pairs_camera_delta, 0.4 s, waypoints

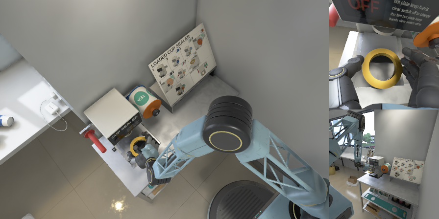R -133 190 1156, -39 -30 87, 74 -67 11, 101, tips 0 -67 175, 30 55 178, 0 57 178, -30 62 178. Base. Camera 1281, -7 -45 -89

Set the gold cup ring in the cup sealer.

position x=-6 y=+2 z=+19 rotation rx=+0.0 ry=-0.3 rz=-0.1 grip=-3 thumb thumb_x=+0 thumb_y=+4 thumb_z=+0 index index_x=+0 index_y=+0 index_z=+0 middle middle_x=+0 middle_y=+0 middle_z=+0 ring ring_x=+0 ring_y=-6 ring_z=+0 | base forward=+0 left=+0 turn_left=+0.0
